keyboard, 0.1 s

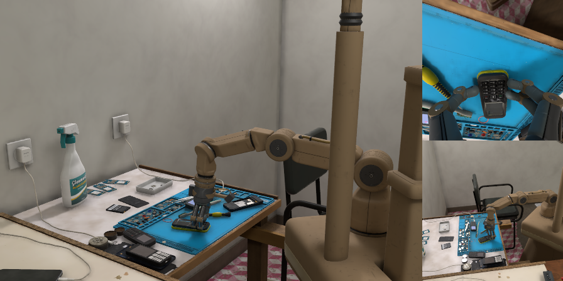R -33 599 1287, -9 100 1, -28 -1 -96, 39, tips 0 -27 108, 10 27 109, -10 25 109. Camera 614, 0 26 97, 100 1 0

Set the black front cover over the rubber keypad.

> r1 x15
